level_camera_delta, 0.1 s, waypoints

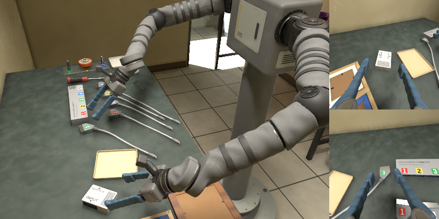R -280 691 940, -63 70 -34, -48 0 88, 60. L -126 691 546, -79 55 26, 34 4 94, 92. Camera 776, 0 59 81, 100 -1 0

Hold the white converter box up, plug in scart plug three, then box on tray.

R497504497501502499500 L501501499500502498500
